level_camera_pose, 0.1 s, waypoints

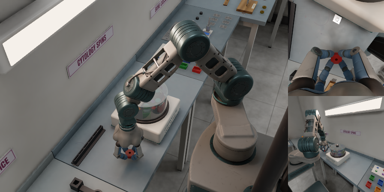R -66 1002 726, 0 100 1, 68 1 -73, 26, tips 0 -21 156, 23 0 157, 0 24 157, -22 0 157. Base. Camera 1055, -1 69 72, 100 1 0
R484750432500600501568501427026t500500500i500500500m500500500r500500500 B500500500

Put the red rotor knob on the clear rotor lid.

R488724449499600500568500427012t500514493i479500488m500477488r521500488
